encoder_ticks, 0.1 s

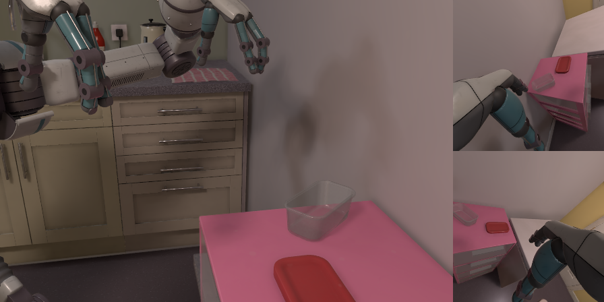R joints 155 37 -77 113 -93 100 -104, 636 -35 1206, 0 0 -100, 100 0 0, 119, tips 21 -14 152, 30 130 154, 6 130 155. L joints 134 79 -54 118 88 -98 37, 590 422 1168, 0 0 -100, -100 0 0, 119, tips 22 14 152, 30 -130 154, 6 -130 154. Torso joints 275. Camera 1116 -367 1334, -52 77 -37, 83 56 1
3809,2464,1175,3339,988,3188,862,119,21,-14,152,30,130,154,6,130,155,3568,2951,1432,3389,3052,932,2467,119,22,14,152,30,-130,154,6,-130,154,275

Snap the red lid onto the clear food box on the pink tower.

3809,2464,1175,3338,987,3187,861,119,21,-14,152,30,130,154,6,130,155,3564,2940,1428,3390,3039,931,2484,119,22,14,152,30,-130,154,6,-130,154,275
